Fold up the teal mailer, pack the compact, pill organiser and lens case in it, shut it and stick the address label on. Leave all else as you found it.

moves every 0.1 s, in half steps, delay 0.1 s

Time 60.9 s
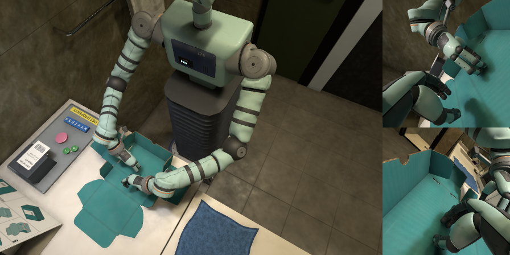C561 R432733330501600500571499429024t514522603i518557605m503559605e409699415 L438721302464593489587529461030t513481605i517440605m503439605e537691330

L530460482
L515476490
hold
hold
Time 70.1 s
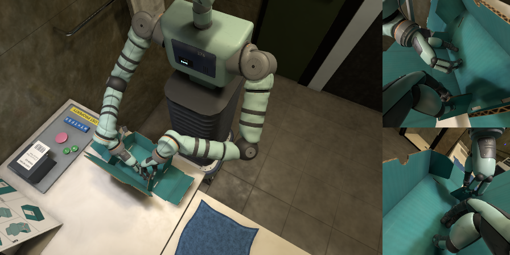C561 R432733330501600500571499429024t514521603i518557605m503558605e409699415 L453722312500584446600497495000t511467604i517456605m503455605e547697332

Lt506488496m501503499
R498510505
R495474510
R491430516
R489402521500502500500t499498501i500502500m500501500
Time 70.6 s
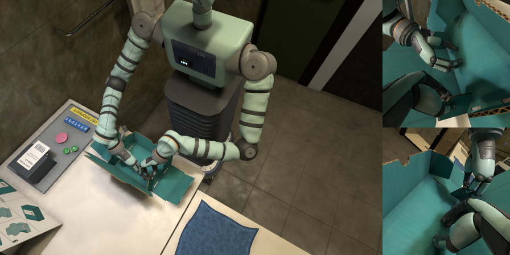C561 R432732330500600501571500429026t513520604i518559605m503560605e407699416 L453722312499584447600497495000t512467604i517456605m504455605e547697332

R483406530501506497500t500497500i500503500m500502500e463468510 L503500503
R467432549503512490500t500492500i500508500m500508500
R448460567503520486500t500492500
R437476575504524483500
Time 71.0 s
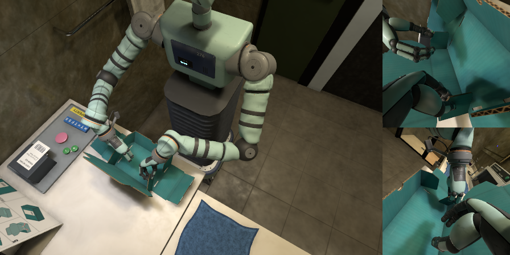C561 R427714337503600501567499426034t513516604i518563605m503563605e398693420 L453722312499584447600497495000t512467604i517456605m504455605e548697332

R432482581506526483500
R431484584506526483500e478492594
R433484583506526483500e486492593
R433486583506528483500e488486592
